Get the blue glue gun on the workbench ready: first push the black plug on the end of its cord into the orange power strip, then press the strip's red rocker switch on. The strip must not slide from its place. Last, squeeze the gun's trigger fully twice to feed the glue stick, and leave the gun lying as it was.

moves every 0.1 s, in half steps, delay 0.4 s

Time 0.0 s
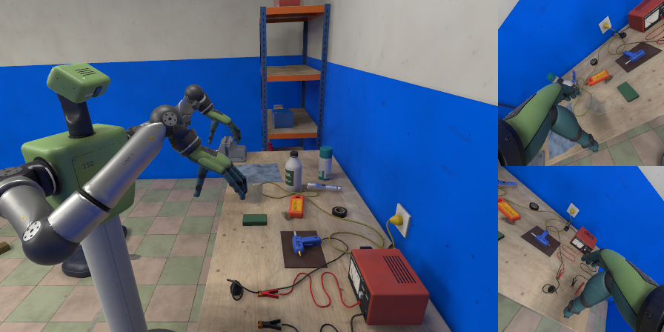C523 R479588414500600500600500501096t515488623i521606624m504606625r487607622l472604602e401586366 L472593537500600500400500499096t515512623i521394624m504394625r487393622l472396602e414578609

hold
R488500481
R470500451
R456500427
R452500421
R450500422
R449500418
R449500418
R450500422
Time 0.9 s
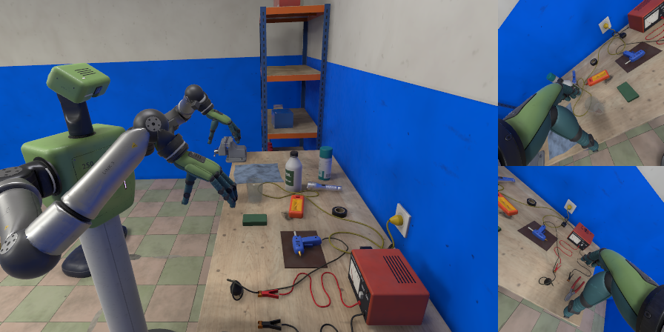C523 R472588403500600500600500500096t515488623i521606624m504606625r487607622l472604602e395588360 L472593536500600500400500499096t515512623i521394624m504394625r487393622l472396602e414578609

R450500422
R454500423e433502468
R456500427
R462500438
R472500457
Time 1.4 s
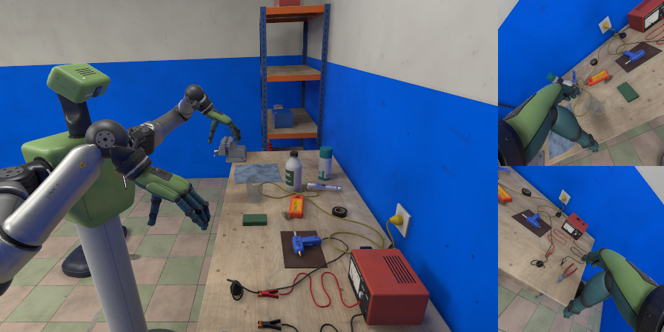C523 R458588381500600500600500501096t515488623i521606624m504606625r487607622l472604602e377592348 L472593537500600500400500499096t515512623i521394624m504394625r487393622l472396602e414578609

R488500481
hold
hold
hold
hold
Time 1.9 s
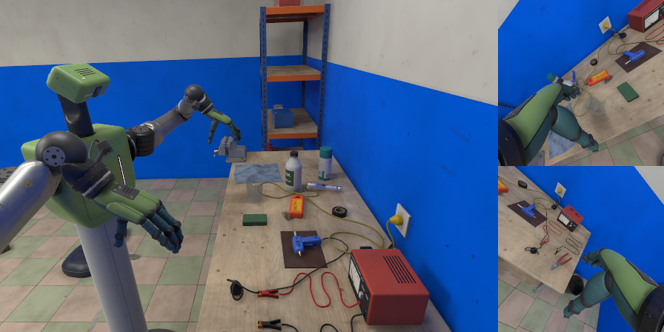C523 R448588365500600500600500501096t515488623i521606624m504606625r487607622l472604602e362593342 L472592536500600500400500499096t515512623i521394624m504394625r487393622l472396602e414578609

Li501500500r500511501l500502501
Li502500500m501500500r500542494l502524507
Li502500500m502500500r502563467l506554496
Lr503549448l507560468
Ll505536455
Ll501509466
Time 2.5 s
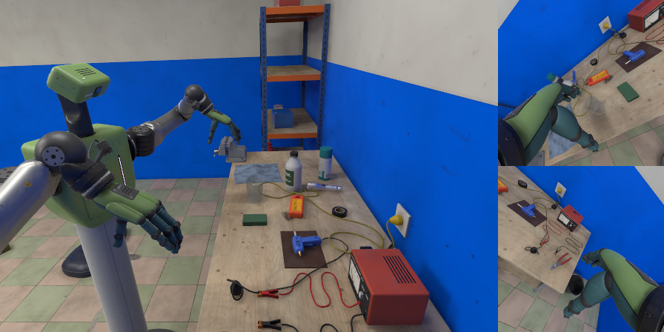C523 R448588365500600500600500501096t515488623i521606624m504606625r487607622l472604602e362593342 L472593537500600500400500499096t515512623i522395624m504394625r487402622l472398604e414578609

Ll500499485
Lr500499495
L500500498l500500497
L499502492496500502500
L500506482490500503500
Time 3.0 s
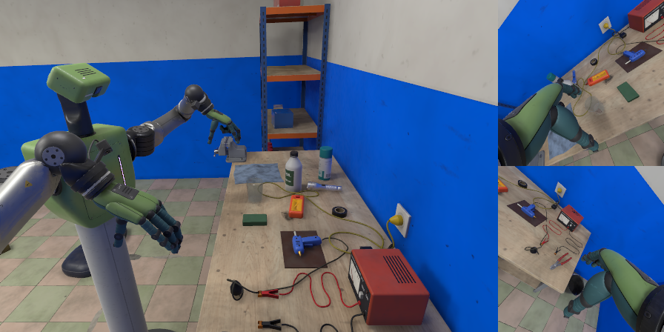C523 R448588365500600500600500501096t515488623i521606624m504606625r487607622l472604602e362593342 L472593536500600500400500499096t515512623i523394624m506394625r490461571l479462563e414578609

L500510470483502506500
L497514458475502511500
L495514446470500516500
L494514434464498521500
L490512425457496524500
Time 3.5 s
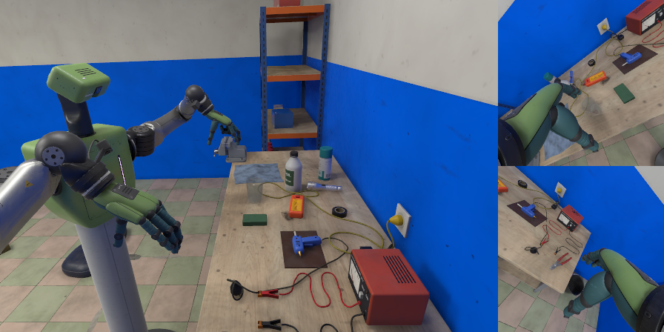C523 R448588365500600500600500501096t515488623i521606624m504606625r487607622l472604602e362593342 L472593534499600495400499500096t515512623i523394624m506394625r490460566l478461559e414578608

L483508415449494531500
L479502410446492539500
L480494406443488545500
L479486402439482556500
L482476406438478564500
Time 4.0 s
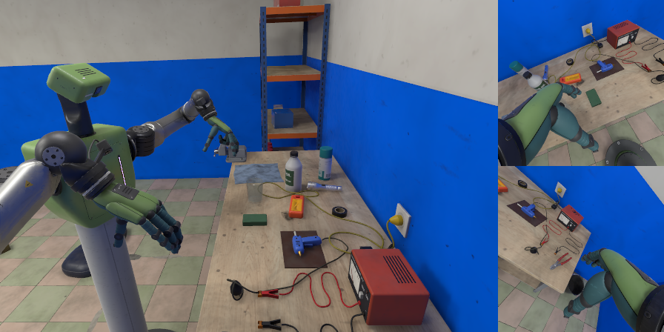C523 R448588365500600500600500501096t515488623i521606624m504606625r487607622l472604602e362593342 L469597515481590462402480502096t515512623i523394624m506394625r490460566l478461559e419580607

L490464408437474575500
L501456413436468587500
L516454421440466596500
L536456431441462606500
L557466442446460614500
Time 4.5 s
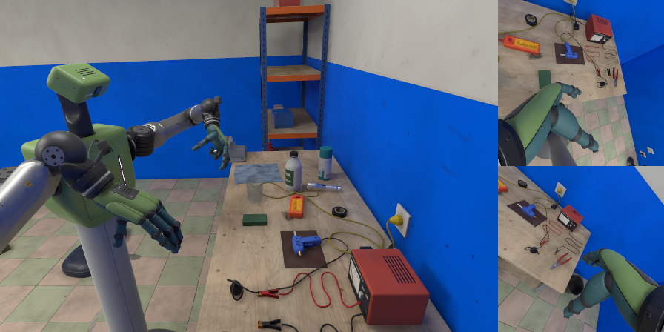C523 R448588365500600500600500501096t515488623i521606624m504606625r487607622l472604602e362593342 L463591487456539419423437511096t515512623i523394624m506394625r490460566l478461559e427582604

L575480452449458623500e535518477
L592504462454456629500
L603528471456454633500
L608554474458454630500
L603562471459456624500
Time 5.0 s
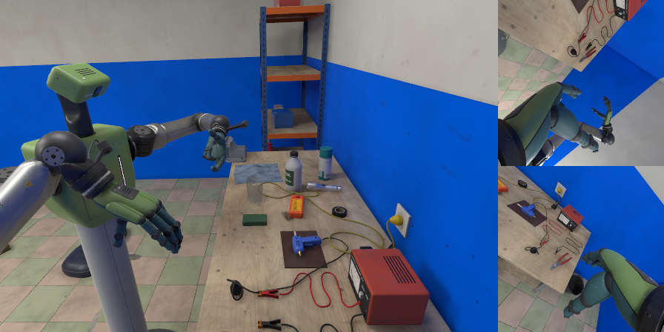C523 R448588365500600500600500501096t515488623i521606624m504606625r487607622l472604602e362593342 L473577467492459409497409541096t515512623i523394624m506394625r490460566l478461559e437587598

L592556460461458610500
L576544444466460595500e565530425
L557536428470462584500
L538538421478466579500
L518546417484468577500
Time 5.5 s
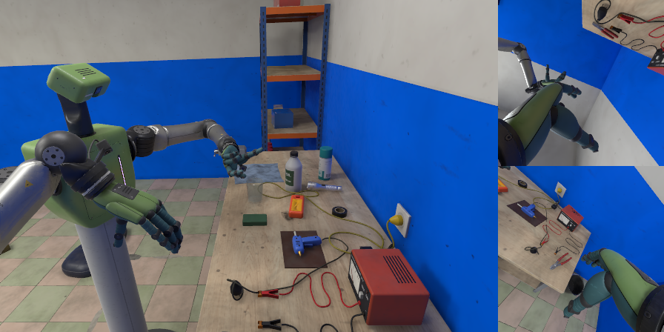C523 R448588365500600500600500501096t515488623i521606624m504606625r487607622l472604602e362593342 L503588460576472442551471581096t515512623i523394624m506394625r490460566l478461559e449594589

L495554416489470576500
L480560418493472575500
L470566419495472573500e537504391
L466568422497468571500e530494389
L465562428496462565500e523490392
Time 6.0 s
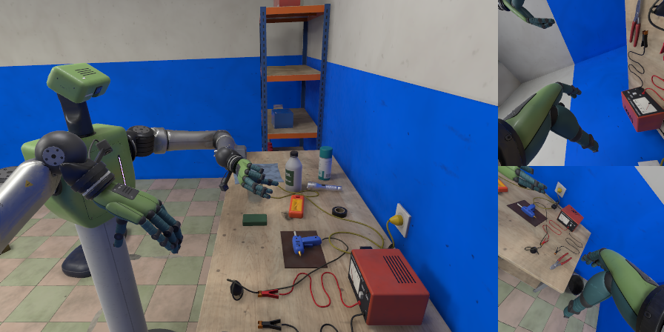C523 R448588365500600500600500501096t515488623i521606624m504606625r487607622l472604602e362593342 L515603441591531472522522595096t515512623i523394624m506394625r490460566l478461559e466601565

L461556434495460557500e513488400
R500500500 L460550441496458549500e508486404
L461542446497458543500e503484409
L460534453499458536500e497482416
L459528461502460530500e494482422
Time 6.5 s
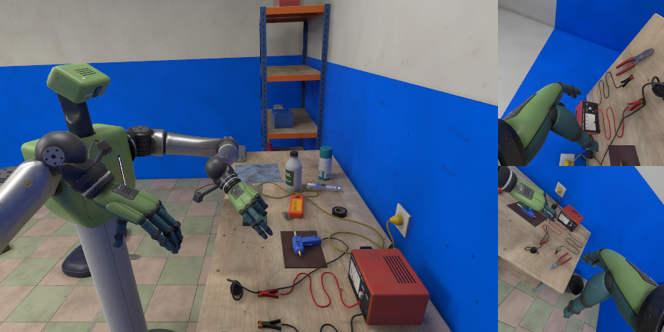C523 R448588365500600500600500501096t515488623i521606624m504606625r487607622l472604602e362593342 L505623420557582493474526593096t515512623i523394624m506394625r490460566l478461559e475602535

L461522465501462524500e491482427
L464518470502464518500e488484435
L467512476502468514500e487486443
L471510479502472512500e488486451
L476508485503476508500e489488459
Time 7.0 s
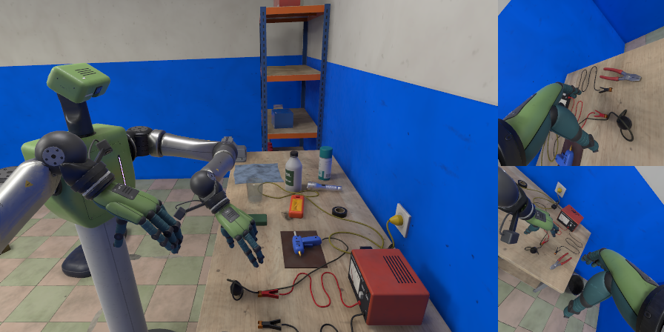C523 R448588365500600500600500501096t515488623i521606624m504606625r487607622l472604602e362593342 L492634408525597508434511574096t515512623i523394624m506394625r490460566l478461559e475597510

L480504488503480506500e490490465
L485504490502484504500e491492473
L489502493500488502500e494494481
L493500495500494500500
L498500498500498500500
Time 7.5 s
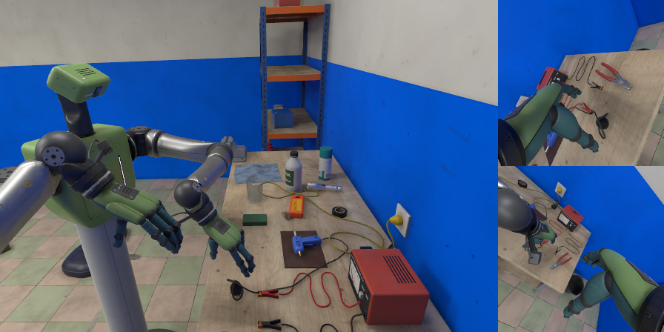C523 R448588365500600500600500501096t515488623i521606624m504606625r487607622l472604602e362593342 L483637403511598514415501553096t515512623i523394624m506394625r490460566l478461559e471594496

hold
hold
L502526502t500498500i500505501m500502500
L506554501t500493501i500510501m500507500
L508572501t500488501i500514501m500512500
L508570501t500486501i501512500m500512500
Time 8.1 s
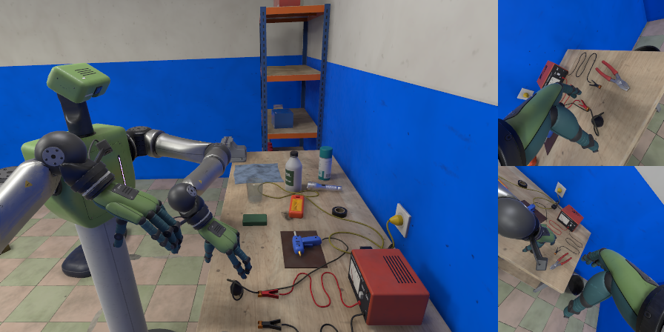C523 R448588365500600500600500501096t515488623i521606624m504606625r487607622l472604602e362593342 L481637401508598515411500546096t515512623i523394624m506394625r490460566l478461559e470592491

L506566501t500488500i501511500m500512500e496528501
L506558501t500489500i500504500m500512500e496522501
L504544499t500494500i500505500m500505500e496520501
L502536500t500496500m500504500e496518501
L502520502t501487499i499507499m500505499r500500499l501499499
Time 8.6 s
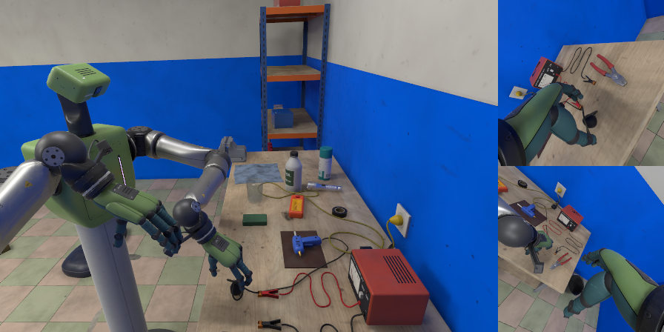C523 R448588365500600500600500501096t515488623i521606624m504606625r487607622l472604602e362593342 L483651401508598515411500547077t515500624i523410626m506406625r490460566l478461559e469600492

Lt500499500i500501500m500502500r499500500l501500500
L500500500r500500501
Lr500500501
L500500500500498500500
L503500506500492500500
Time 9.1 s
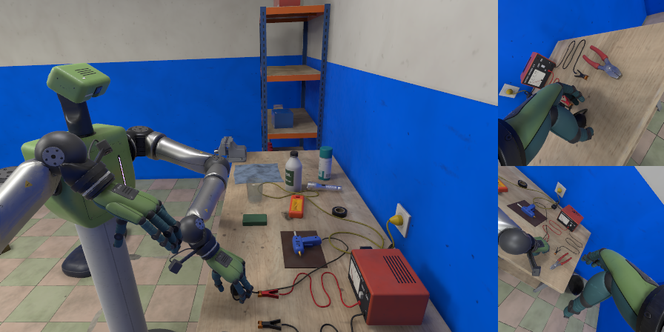C523 R448588365500600500600500501096t515488623i521606624m504606625r487607622l472604602e362593342 L484662402508598515412500547053t515487624i524419625m506417625r490460566l479461559e468605492

L505500511500486500500
L508500513500484500500
L508500513500484500500
L506500513500482500500
L506500513500482500500
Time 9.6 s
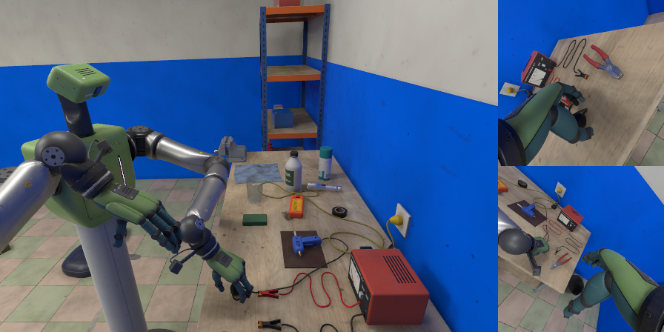C523 R448588365500600500600500501096t515488623i521606624m504606625r487607622l472604602e362593342 L484662402508598515410500544056t515489624i524418626m506418625r490460566l479461559e468605492

L508500513502482500500
L508502513502484500500
L503502508500490500500
L500500502
hold
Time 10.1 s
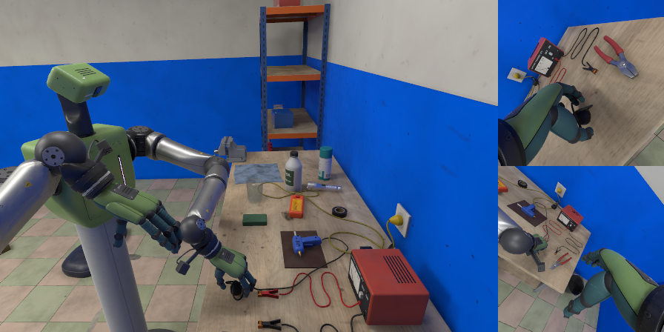C523 R448588365500600500600500501096t515488623i521606624m504606625r487607622l472604602e362593342 L486662406505599516404500529056t515489624i524418626m506418625r490460566l479461559e468606492

hold
Lt500494500i500505500m500505500
L498500498
Lt500495500i500505500m500505500
Lt500496500i500505500m501505500
Lt500496500i500505500m501505500
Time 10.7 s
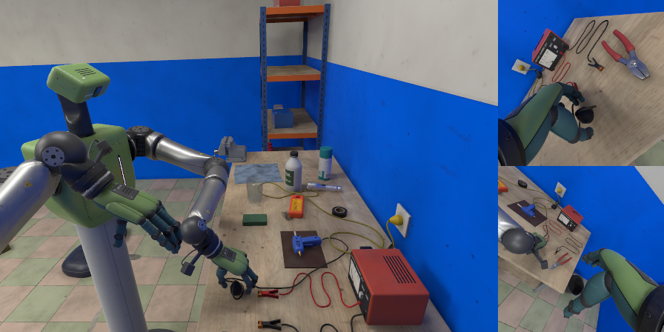C523 R448588365500600500600500501096t515488623i521606624m504606625r487607622l472604602e362593342 L487662408504598517402500522056t515489624i524418626m506418625r490460566l479461559e467606491

Lt500496500i500506500m500505500
Lt500496500i500506500m500505500
Lt500496500i500506500m500505500
Lt500496500i500506500m500505500
L500496500t499500500i500501500m500505500
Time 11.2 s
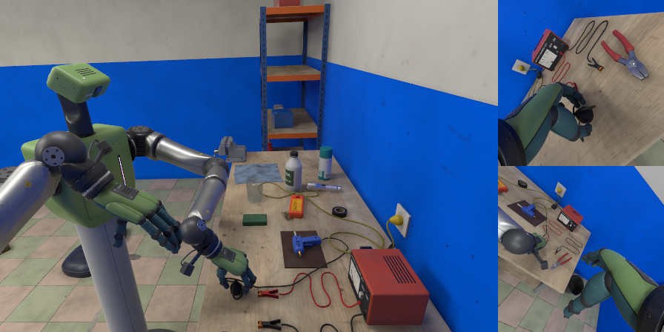C523 R448588365500600500600500501096t515488623i521606624m504606625r487607622l472604602e362593342 L486662407504598517402500522040t515481625i524426626m507426625r490460566l479461559e467606491

L500480500t501485497i499508498m500507498r500500498l500499499
L500462500500502500500t503469490i498516495m499514494r500500497l500500498
L500454500500512500500t504458483i497521492m499519491r500500497l501500497e511470511
L500454500500522500500r500500497l501500497e514468518
L500454502500528500500r500500497e515472526
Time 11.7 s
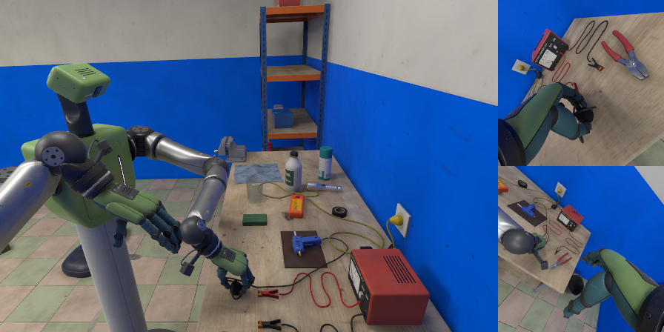C523 R448588365500600500600500501096t515488623i521606624m504606625r487607622l472604602e362593342 L486662407504598517402500522031t515479625i524433626m506432626r490460566l479461559e467606491

L498460502500532500500r500500497l500500498e514476529
L501462506500534500500r500500497l500500498
L502464512500532500500
L505466520500532500500r500499497l500499498
L507472525500534502500
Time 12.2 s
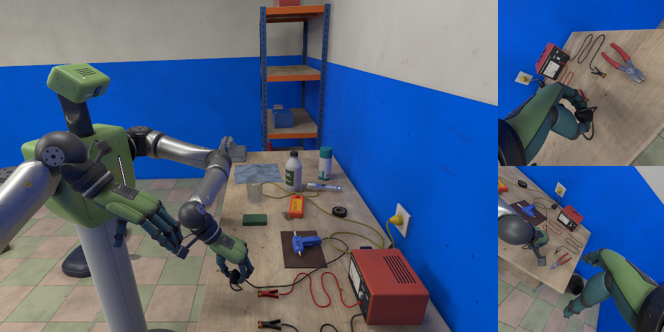C523 R448588365500600500600500501096t515488623i521606624m504606625r487607622l472604602e362593342 L486651407506598516406500535027t515476624i524435625m507433625r490460562l479461556e470600495

L508478531498534502500
L508484535498534500500r500499499l500499499
L509490537500532500500
L510492535500530500500e505492558
L505494522500518500500r499499499l500499499
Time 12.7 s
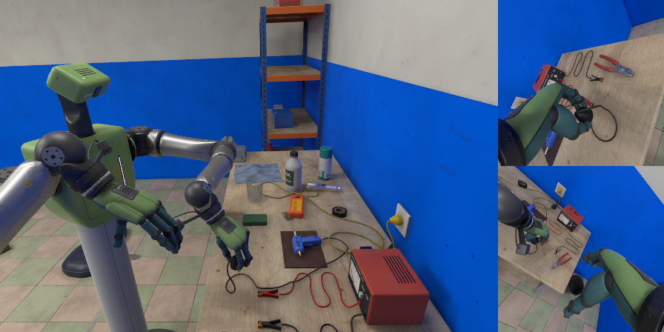C523 R448588365500600500600500501096t515488623i521606624m504606625r487607622l472604602e362593342 L487641411511598514422500563027t514476624i524435625m507433625r490459558l479460553e474595506

L501498508500506500500
hold
hold
hold
L502500504500502500500
